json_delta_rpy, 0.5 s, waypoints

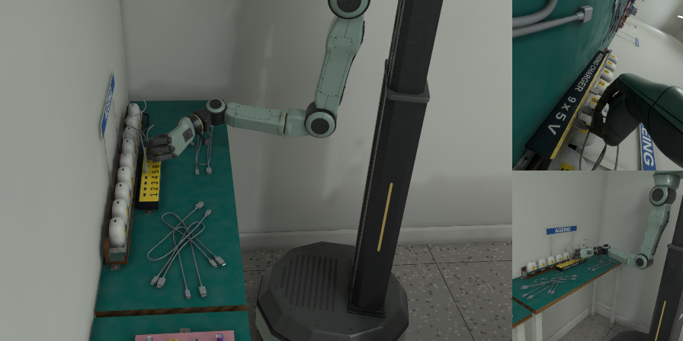R 651 169 75, 95 19 -26, -19 98 1, 0, tips 22 46 129, 26 64 131, 8 54 76, -13 51 68. Base. Camera 91 1732 1114, 11 -82 -56, -99 -16 4

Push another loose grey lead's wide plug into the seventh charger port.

{"arm": {"position": {"x": 2.7, "y": -0.4, "z": -17.5}, "rotation": {"roll": -0.1, "pitch": 0.3, "yaw": 0.0}, "thumb": {"thumb_x": 2.7, "thumb_y": 18.0, "thumb_z": -10.9}, "index": {"index_x": 2.8, "index_y": -18.0, "index_z": -12.0}, "middle": {"middle_x": 0.0, "middle_y": 0.0, "middle_z": -0.1}, "ring": {"ring_x": 0.0, "ring_y": 0.0, "ring_z": -0.1}}, "base": {"forward": 0.2, "left": 0.0, "turn_left": 0.0}}
